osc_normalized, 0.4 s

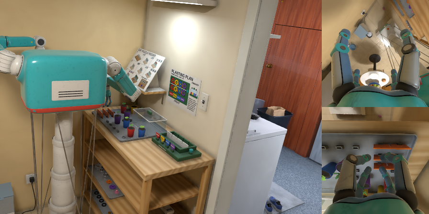R 395 -411 119, 0 0 -100, 72 -70 0, 31, tips 0 -22 123, 23 0 123, 0 22 124, -23 0 123. L 416 51 365, 0 0 -100, 0 -100 0, 126, tips 0 73 123, 73 0 123, 0 -73 123, -73 0 123. Base. Camera -1573 418 872, 78 -54 -32, -53 -84 12

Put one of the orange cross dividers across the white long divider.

[0.129, 0.068, -0.093, 0.008, 0.003, -0.001, 0.51, 0.000, 0.000, 0.000, 0.000, 0.000, 0.000, 0.000, 0.000, 0.000, 0.000, 0.000, 0.000, 0.000, 0.000, 0.000, 0.000, 0.000, 0.000, -1.00, 0.000, 0.000, 0.000, 0.000, 0.000, 0.000, 0.000, 0.000, 0.000, 0.000, 0.000, 0.000, 0.000, 0.000, 0.000]
